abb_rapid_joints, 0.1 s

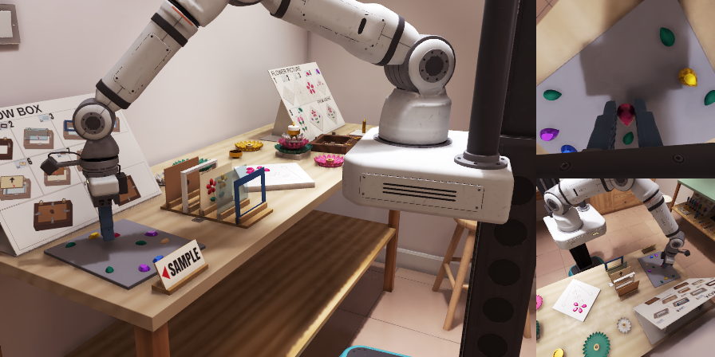R joints -36 61 76 0 43 -11, 583 383 806, 0 0 -100, 73 -68 0, 19. Torso joints 543. Base. Camera -43 1089 1200, 36 -88 -31, -93 -37 0
MoveAbsJ [-36.2,61.0,76.1,0.0,43.0,-10.7], vmax, fine, tool0;
g_MoveTo 19.0;
Set_torso [543.3];
Set_base [0.0,0.0,0.0];

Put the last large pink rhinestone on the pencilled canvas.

MoveAbsJ [-35.3,54.8,80.2,0.0,45.0,-17.7], vmax, fine, tool0;
g_MoveTo 16.1;
